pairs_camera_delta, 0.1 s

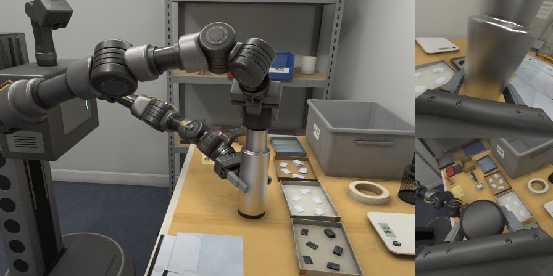R 130 -62 850, 19 43 88, 96 12 -27, 71. L 131 122 898, 55 48 -68, -82 19 -54, 74. Camera 1275, 2 -94 -35

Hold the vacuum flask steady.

R: position x=+1 y=+0 z=+2 rotation rx=+0.0 ry=+0.1 rz=+0.0 grip=-14 | L: position x=+0 y=+0 z=+0 rotation rx=+0.1 ry=-0.1 rz=+0.0 grip=-17
